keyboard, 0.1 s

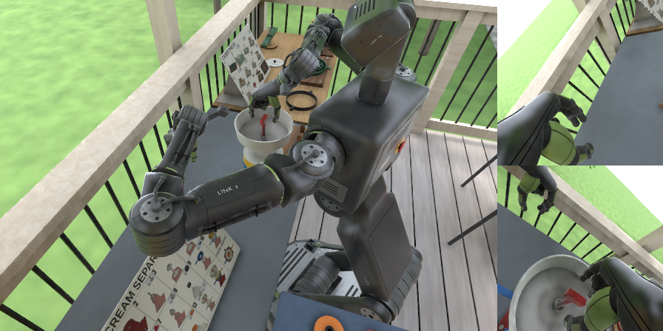R 46 608 806, 1 100 0, -92 1 38, 39, tips 15 13 125, 15 90 126, 6 44 75, -10 40 66, -21 39 60. L -190 654 682, 1 100 0, 61 -1 -79, 33, tips 15 -22 124, 23 -70 125, 6 -71 125, -10 -40 66, -21 -39 60. Base. Camera 964, -1 72 69, 100 1 0

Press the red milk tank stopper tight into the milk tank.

R> f2 x14 thumb 0 2 0 index 0 -3 0
